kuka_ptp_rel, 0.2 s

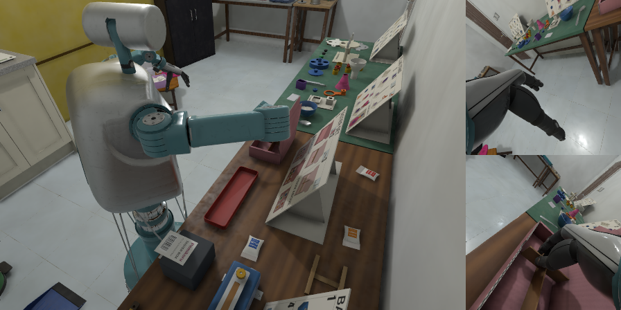R joints 100 26 -117 93 50 -36 62, 574 -62 55, 7 2 -100, 85 52 7, 0, tips 15 41 124, 21 54 125, 4 55 125. L joints -36 56 54 133 66 -73 15, 348 448 138, 0 0 -100, -100 0 0, 96, tips 15 12 123, 21 -106 124, 4 -106 125. Torso joints 288. Base. Camera -34 -829 772, 37 67 -65, 87 -50 -2

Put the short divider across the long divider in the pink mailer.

R: PTP_REL {A1 0.06, A2 -0.51, A3 -1.13, A4 -0.40, A5 -0.76, A6 0.84, A7 1.24}
L: PTP_REL {A1 -0.03, A2 -0.03, A3 -0.12, A4 -0.04, A5 -0.08, A6 0.10, A7 -0.03}
